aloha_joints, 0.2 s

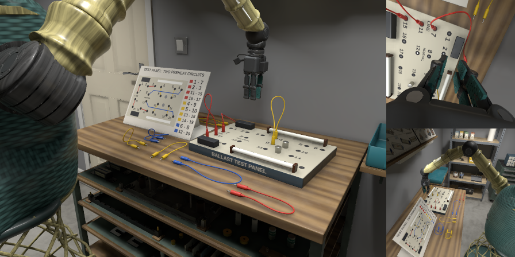R joints 136 -5 -1 84 8 -52 83, 857 -174 188, 0 4 -100, 100 7 0, 26. Torso joints 638. Base. Camera -119 -817 441, 67 67 -33, 70 -71 -2
[2.368, -0.085, -0.024, 1.471, 0.144, -0.903, 1.454, 0.24, 0.638, 0.000, 0.000, 0.000]

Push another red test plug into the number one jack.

[2.252, -0.205, -0.108, 1.327, 0.080, -0.922, 1.513, 0.24, 0.638, 0.000, 0.000, 0.000]
